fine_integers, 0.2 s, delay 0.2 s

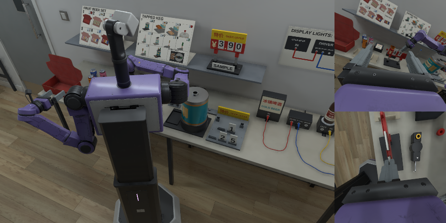R 515 84 988, 12 32 -94, 93 -37 -1, 3. L 245 428 1155, 90 -43 -7, -40 -89 20, 94. Base. Camera -895 -188 1977, 75 0 -66, -4 -100 -4
51532,8380,98784,-24111,-16383,-4151,271,24493,42769,115537,20117,-2365,17913,9400,0,0,0

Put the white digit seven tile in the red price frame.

51523,8356,98068,-24111,-16385,-4175,0,24471,42765,115542,20113,-2367,17919,9400,1,-1,-5
